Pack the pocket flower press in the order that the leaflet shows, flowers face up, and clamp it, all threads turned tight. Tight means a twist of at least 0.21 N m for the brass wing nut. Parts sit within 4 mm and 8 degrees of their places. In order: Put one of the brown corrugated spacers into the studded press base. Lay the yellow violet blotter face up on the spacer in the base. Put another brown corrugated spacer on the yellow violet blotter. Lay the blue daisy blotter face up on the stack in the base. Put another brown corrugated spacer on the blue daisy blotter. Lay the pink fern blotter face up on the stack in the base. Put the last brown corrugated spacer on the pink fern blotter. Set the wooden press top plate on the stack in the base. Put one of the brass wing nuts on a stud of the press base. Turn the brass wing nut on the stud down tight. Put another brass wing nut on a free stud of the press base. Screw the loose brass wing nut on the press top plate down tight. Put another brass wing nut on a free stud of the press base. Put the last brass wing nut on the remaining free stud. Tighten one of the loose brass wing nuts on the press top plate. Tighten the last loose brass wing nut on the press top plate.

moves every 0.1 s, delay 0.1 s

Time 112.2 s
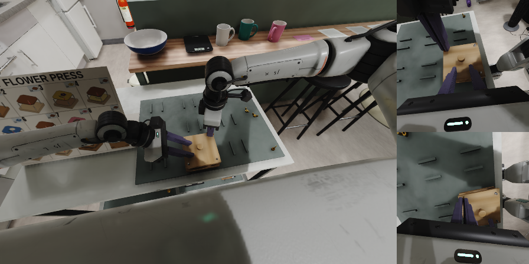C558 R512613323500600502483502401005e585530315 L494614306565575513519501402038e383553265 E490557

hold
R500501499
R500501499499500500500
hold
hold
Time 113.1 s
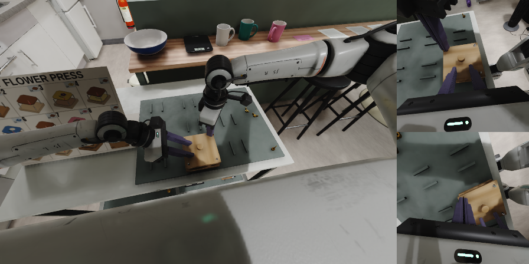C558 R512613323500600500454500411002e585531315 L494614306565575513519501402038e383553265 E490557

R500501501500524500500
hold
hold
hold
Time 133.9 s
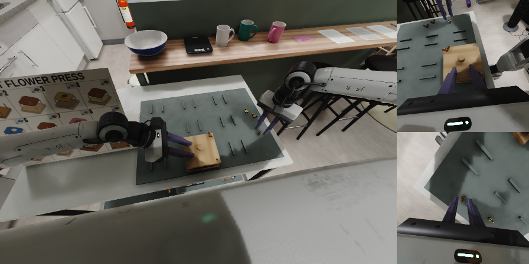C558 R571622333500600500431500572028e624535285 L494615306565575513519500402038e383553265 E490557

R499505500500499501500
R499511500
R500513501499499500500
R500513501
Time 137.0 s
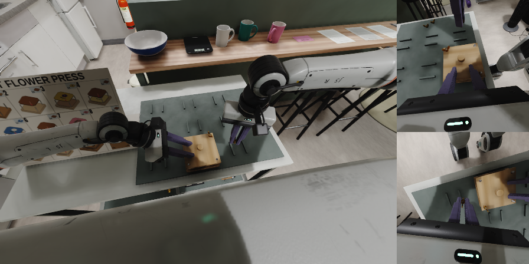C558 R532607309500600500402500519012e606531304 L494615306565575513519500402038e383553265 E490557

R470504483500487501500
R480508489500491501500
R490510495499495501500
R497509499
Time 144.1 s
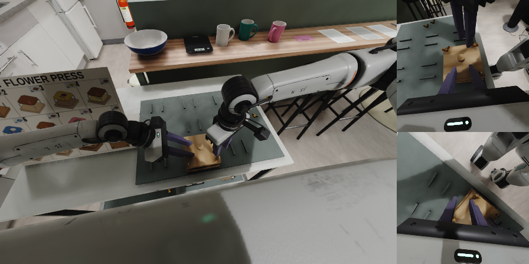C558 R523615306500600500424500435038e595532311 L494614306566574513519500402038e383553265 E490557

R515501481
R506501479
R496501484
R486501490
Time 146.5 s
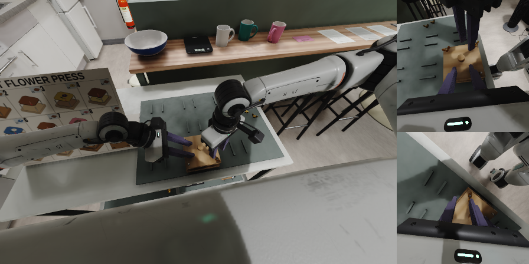C558 R519615305500600499424500435038e591534312 L494615306566574513519500402038e383553265 E490557

R521501498
R519501488
R515501481
R506501480
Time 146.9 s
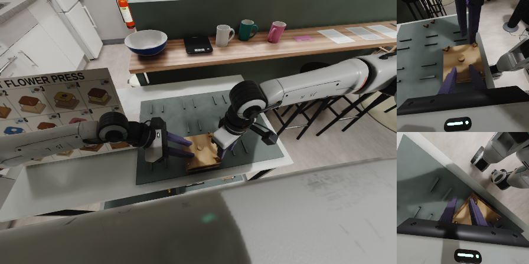C558 R526615302500600500424500435038e599533308 L494615306566574513519500402038e383553264 E490557

R495500483
R486500490
R482499496
R482498506e481495509
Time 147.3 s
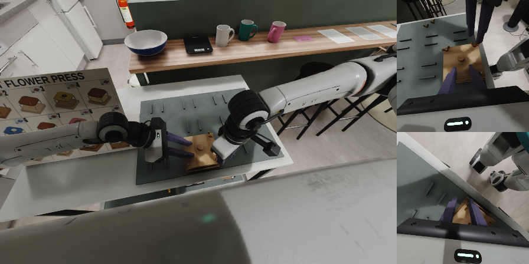C558 R524615296500600500424500435037e597534309 L494615306565575513519500402038e383553264 E490557

R485498514500500500469e487494507
R486498509
R489499499
R495500494
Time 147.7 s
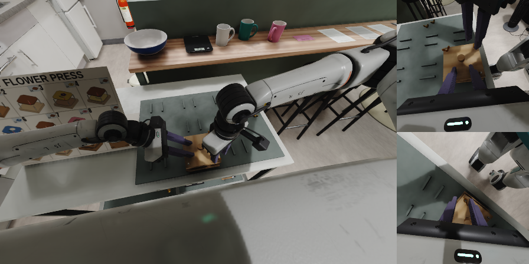C558 R518613298501600500424501435038e591532313 L494614306565574513519500402038e383553264 E490557

hold
hold
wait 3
R500500501500500500495
hold
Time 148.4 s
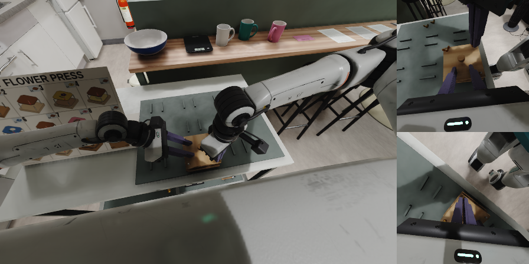C558 R518613297500600500424501435004e589532313 L494614306565574513519500402038e383553265 E490557

hold
hold
hold
hold
hold
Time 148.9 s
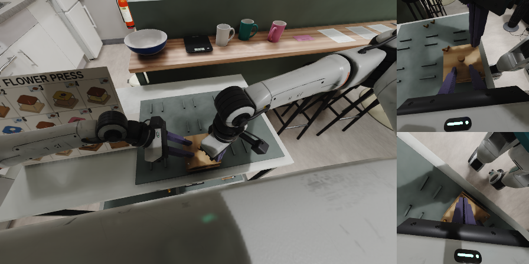C558 R518613297500600500424500435002e589532313 L494614306565574513519500402038e383553265 E490557

hold
R500501501500523500504
R500501501500545500500
R500501501500553501500
R500501501500554501500
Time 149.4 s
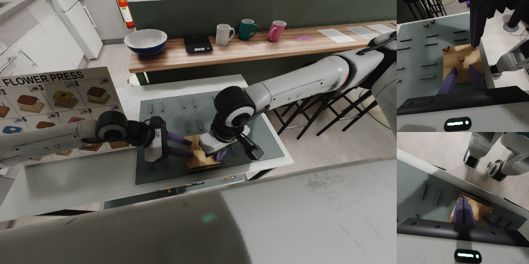C558 R518613297501600500407501463002e590533313 L494614306565575513519500402038e383553265 E490557

R500501501500555500500e501502500
R500501501500555500500
R500501501500554500500
R500501501501554500500
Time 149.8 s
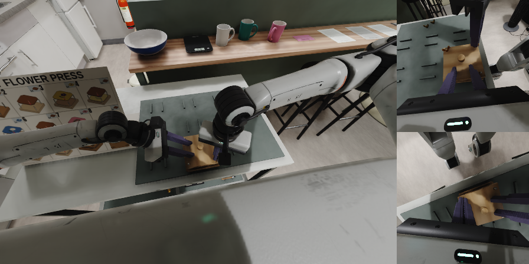C558 R518613297500600500410500543002e590535313 L494614306565574513519500402038e383553265 E490557

R500501501501555500500
R500501501500555501500
R500501501500555501500e501506498
R500501501500551500500
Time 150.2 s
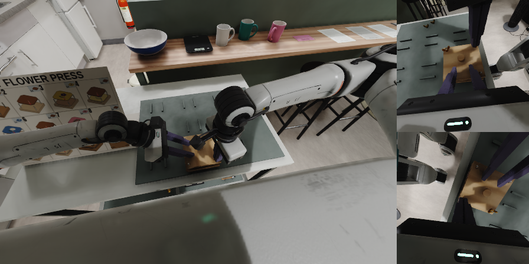C558 R518613297500600500469500595002e591539312 L494614306565574513519501402038e383553265 E490557

R500501501500532500500
hold
hold
hold
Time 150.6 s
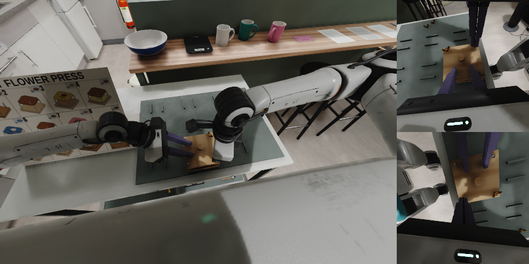C558 R518614297500600500517500599002e591541312 L494614306565574513519501402038e383553265 E490557

R500501501500524500500
R500501501500543501500e501502499
R500501501500532501504
R500501501500515500504
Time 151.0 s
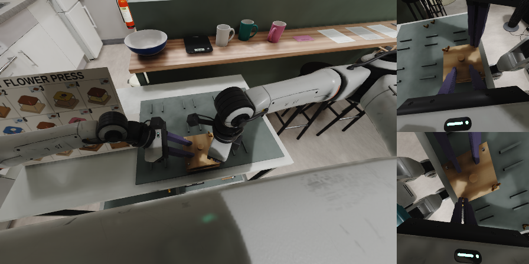C558 R518614297500600500545500589008e591541312 L494614306565574513519501402038e383553265 E490557

R500501501500506500504
R500501501500504500500
hold
R500501501500503500504
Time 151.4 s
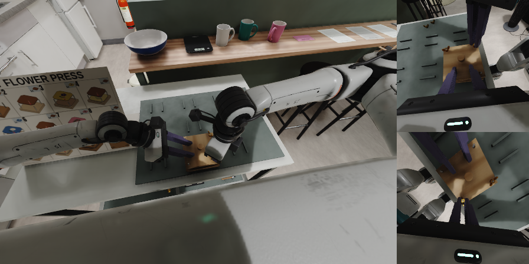C558 R518614297500600500554500584010e591541312 L494614306565574513519501402038e383553265 E490557

hold
hold
R500501501500503500529
hold
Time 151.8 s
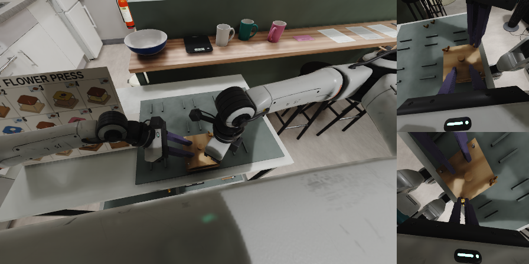C558 R518614297500600501555500584021e591541312 L494614306565574513519501402038e383553265 E490557

hold
hold
hold
hold
R500495501 L497507499
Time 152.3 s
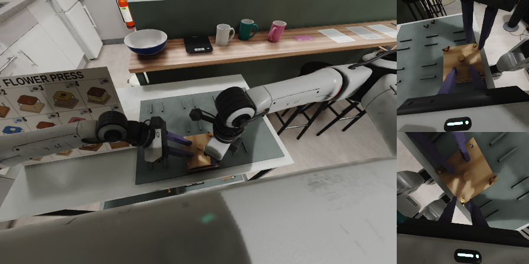C558 R518614297500600501557499582039e591541312 L494614306565574513519501402038e383553265 E490557

R501489502500500500489 L497499498
R505483510500502500500 L494483497
R512482519499505500500 L490469496
R520489530499508500500 L475474491
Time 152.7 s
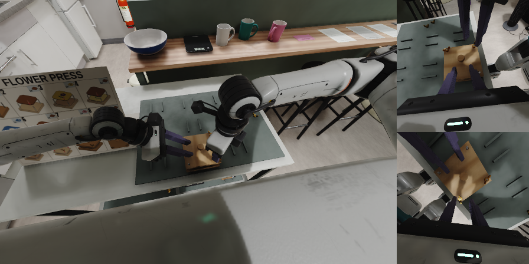C558 R520608300500600500558500581039e593538311 L492609305564576512519500402038e382551264 E490557

R525498538500511500500 L461488485
R526500541501512499500 L456495483
R527500542501512499500 L460498484
R528500543500512500500 L471500489
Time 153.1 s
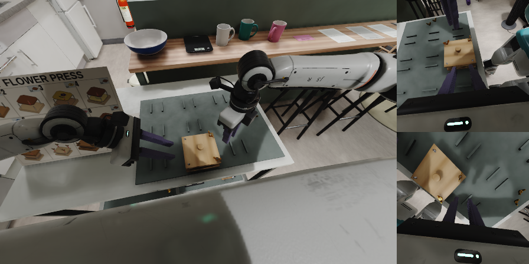C558 R530606316500600500571500571028e603536306 L476603299563576513519500402038e373545250 E490557

R528501542500511500500 L483500493
R527501542501511500500 L493500497
R527501542501512499500 L498501499
R527500542501512499500
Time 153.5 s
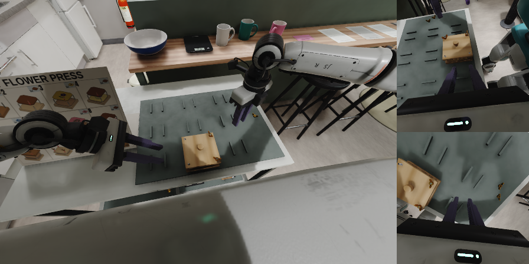C558 R542606335500600500582500557028e609536301 L469603296564576512519500402038e368543240 E490557

R527500542501512500500
R527500542501512500500
R527501541500511500500
R525504539500510499500
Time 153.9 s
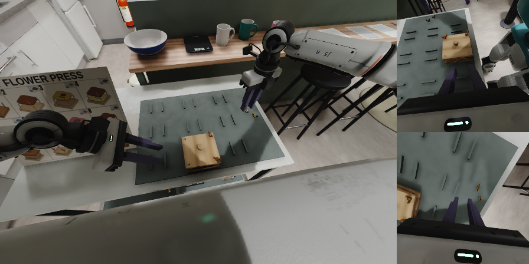C558 R555606354500600500591501541028e609536301 L469603296563576512519500402038e368543241 E490557

R522509535501509499500e490500507
R514516523502507499500
R507521512
R502523505501501500500
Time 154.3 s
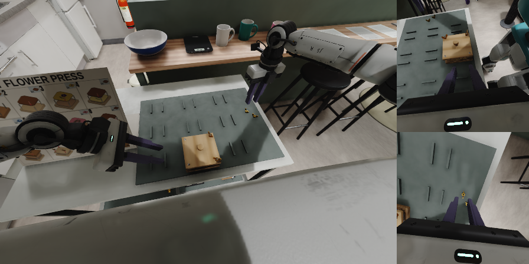C558 R563612366500600500596500530028e605537304 L469604296563576512519500402038e369543241 E490557

R500521502
R500518500
R500514499
R499507500
